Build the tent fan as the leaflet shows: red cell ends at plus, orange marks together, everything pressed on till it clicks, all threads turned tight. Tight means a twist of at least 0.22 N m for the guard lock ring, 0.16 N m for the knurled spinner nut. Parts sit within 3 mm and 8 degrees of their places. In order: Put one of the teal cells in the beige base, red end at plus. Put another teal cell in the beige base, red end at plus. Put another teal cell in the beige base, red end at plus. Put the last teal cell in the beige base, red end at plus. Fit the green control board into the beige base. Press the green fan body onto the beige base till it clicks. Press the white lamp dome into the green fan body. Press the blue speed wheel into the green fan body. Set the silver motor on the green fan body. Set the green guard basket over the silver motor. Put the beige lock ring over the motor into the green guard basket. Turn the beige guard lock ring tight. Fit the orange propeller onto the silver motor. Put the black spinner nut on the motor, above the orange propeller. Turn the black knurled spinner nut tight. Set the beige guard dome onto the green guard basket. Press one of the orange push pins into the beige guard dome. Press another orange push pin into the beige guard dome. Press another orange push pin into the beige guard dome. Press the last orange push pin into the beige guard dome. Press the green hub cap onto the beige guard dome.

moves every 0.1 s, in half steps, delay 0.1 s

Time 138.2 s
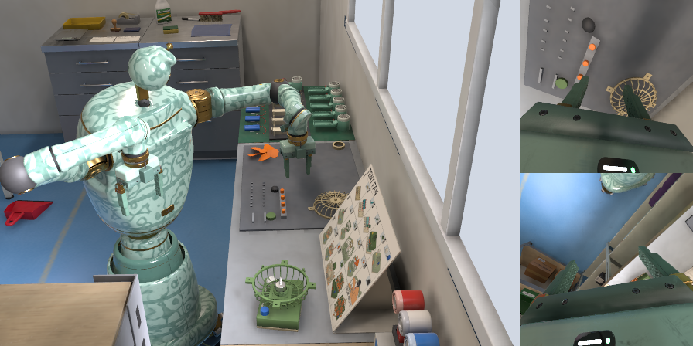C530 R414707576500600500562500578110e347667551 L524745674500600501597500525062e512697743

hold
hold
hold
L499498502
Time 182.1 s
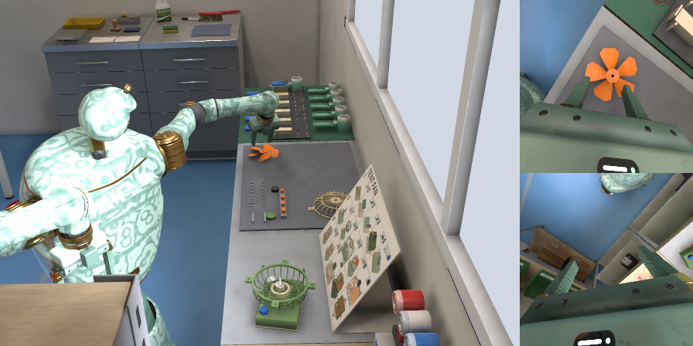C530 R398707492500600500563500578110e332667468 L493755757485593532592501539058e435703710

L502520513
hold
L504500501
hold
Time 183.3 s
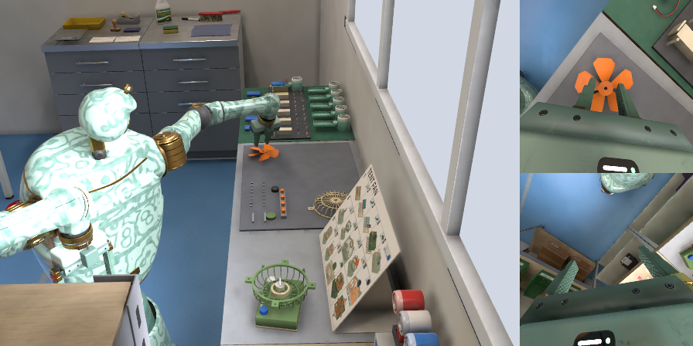C530 R399707492500600500563500578110e332667468 L493760762483593533589500545037e439704709

L506528502
L502530501500502500500
L502524501
L500514500
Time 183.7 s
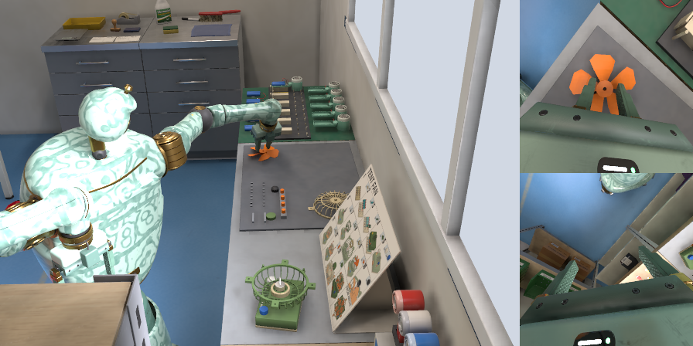C530 R399707492500600500563500578110e332667468 L495766762484593534590500544037e441706708

hold
L500502500
hold
hold
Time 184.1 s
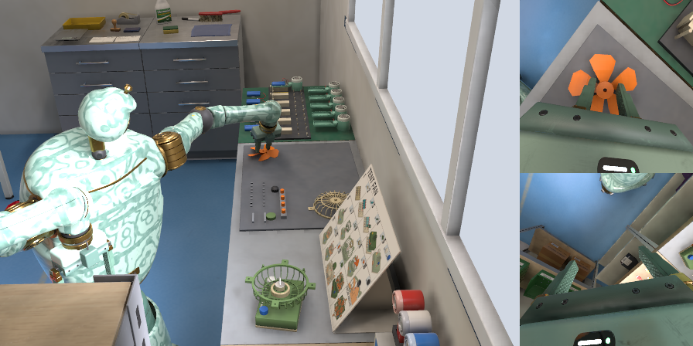C530 R399707492500600500563500578110e332667468 L494767762483593534590500544037e441707708

L501502498500500500463
hold
hold
hold
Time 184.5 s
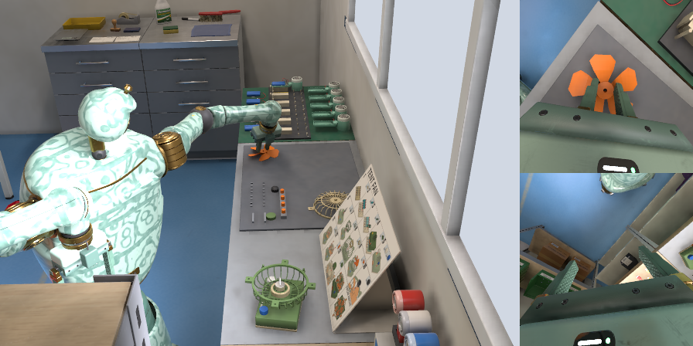C530 R398707492500600500563500578110e332667468 L494767762483592534590500544029e441706708

L503494499
L503480499
L505466483498502499500
L513456452500506500500e477486506
L524458424500510500500e477484506
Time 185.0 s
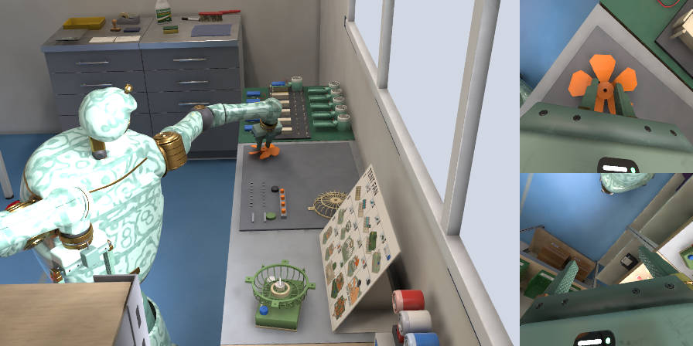C530 R399707492500600500563500578110e332667468 L495763761484593534590500543029e440705708

L529468406500512500500e486482504
L534478397498514499500e497484501
L534482396497514501500e509482499
L533484395497514501500e518480497
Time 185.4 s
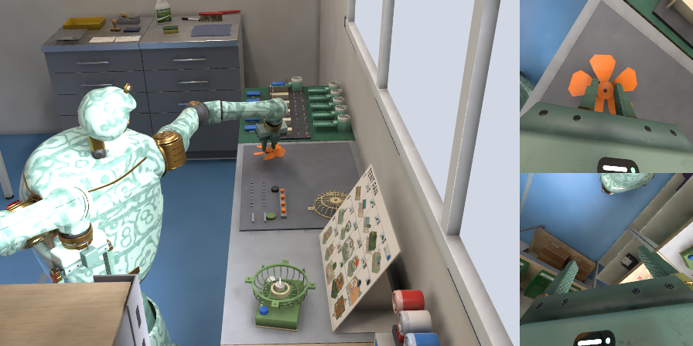C530 R399707492500600500563500578110e332667468 L501756742488593536594499535029e437701709

L531484392498514499500e522482496
L529484392498514499500e529482494
L529484392499514502500e538482491
L527484391499516502500e543484488
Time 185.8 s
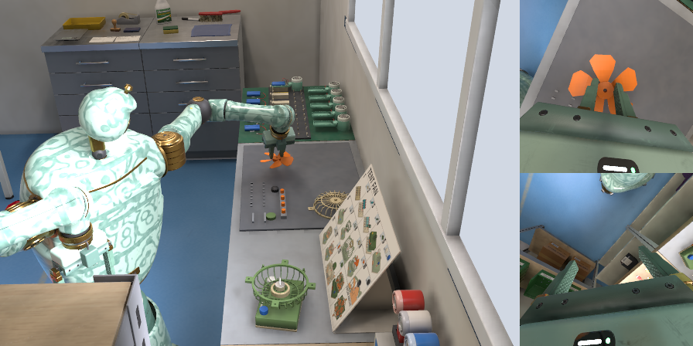C530 R399707492500600500563500578110e332667468 L508752719491593537597499524029e441697709

L527484391498516499500e546486485
L525484393498514499500e550488482
L523484392500514500500e555492479
L521486391500514500500e561492473
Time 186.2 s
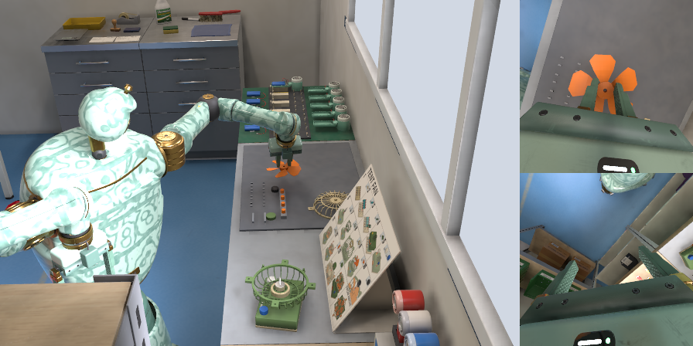C530 R399707492500600500563500578110e332667468 L514749696495593537599500513029e451694706

L519486391498514499500e562496469
L517486390497516501500e564502463
L515484390500516500500e565506459
L513486391500514500500
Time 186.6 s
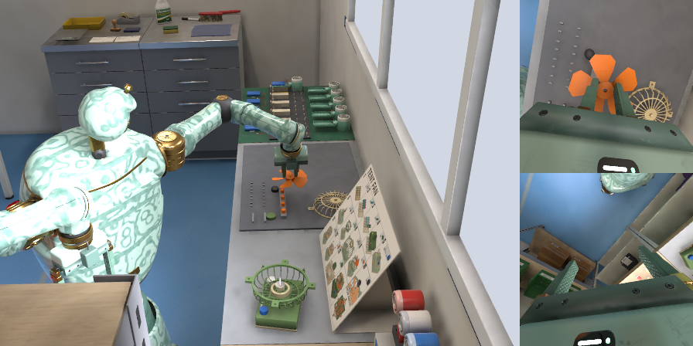C530 R399707492500600500563500578110e332667468 L519746672499593537600500502029e464693699

L513484391498514499500
L508486392499514502500
L507486391500514500500
L505486389500516500500
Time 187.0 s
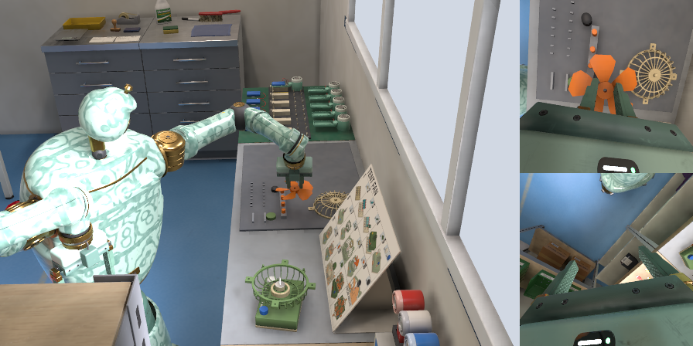C530 R399707492500600500563500578110e332667468 L521743648503593538600500491029e479696688

L501486389498516499500e555496425
L498488391498514499500e549478423
L496486390498514499500e544466419
L495488389500514500500e540464412
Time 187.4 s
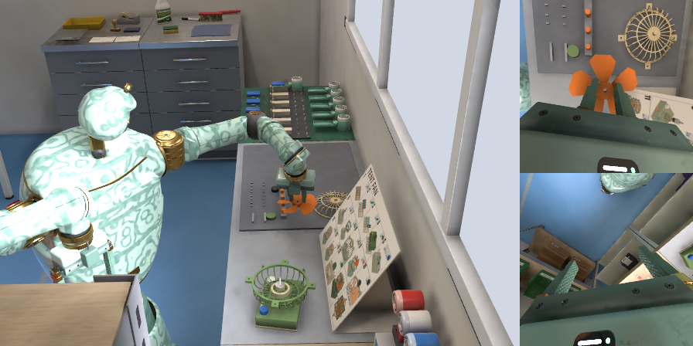C530 R399707492500600500563500578110e332666468 L522740624507593537598500480029e492696671

L492486391500514500500e532462409
L489488392498516499500e524460409
L486488391498516499500
L481488392498516499500
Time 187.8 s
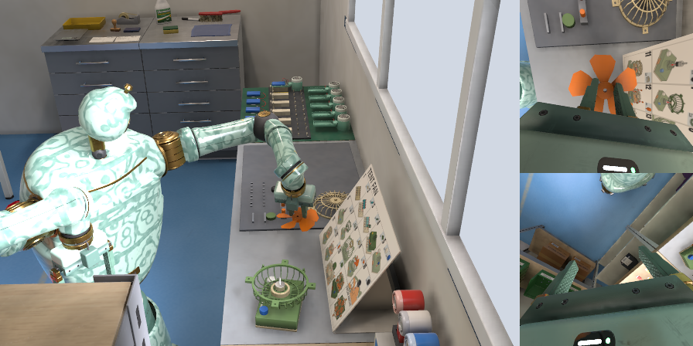C530 R399707492500600500563500578110e332667468 L520737600511593536595501469029e499687651

L479490391498516499500
L475492392498514499500
L472492393498514499500
L470494394498516499500
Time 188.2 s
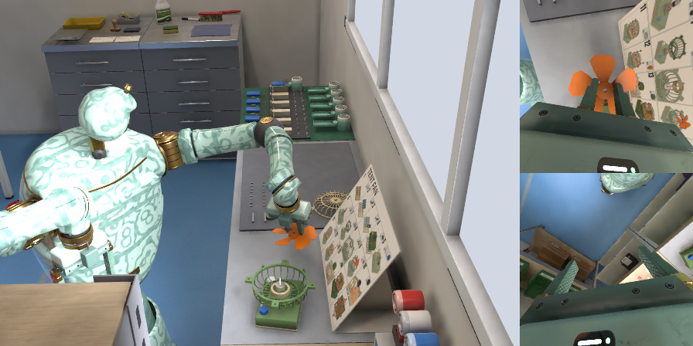C530 R399707492500600500563500578110e332667468 L516735576516592535591500459029e501683629

L466496393497516501500
L467502398497514501500e477514405
L469510405500514500500e473524412
L476520428500512500500
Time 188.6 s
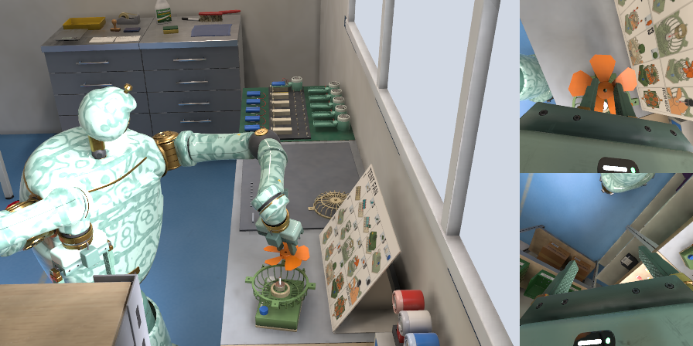C530 R399707492500600500563500578110e332667468 L510734553519593533586500449029e497683608

L487524462
L495522488
L499512497497502501500
hold
